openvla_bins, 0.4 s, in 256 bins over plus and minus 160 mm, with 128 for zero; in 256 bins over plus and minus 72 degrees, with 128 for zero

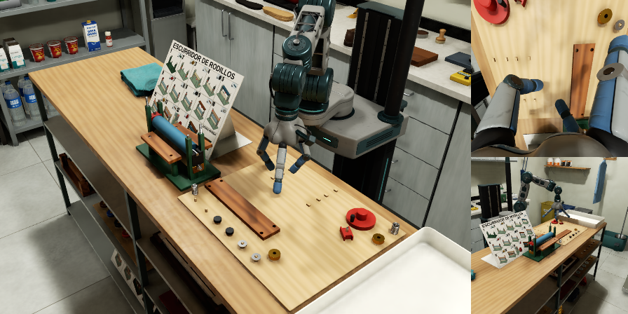R 129 25 1260, 0 82 57, -98 -12 16, 39, tips 0 -29 157, 124 0 138, 0 29 157, -124 0 138. Base. Camera 875, 0 -83 -56

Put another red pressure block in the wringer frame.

195 175 94 128 115 119 63 128 128 128 128 128 128 128 128 128 128 128 128 128 128 128
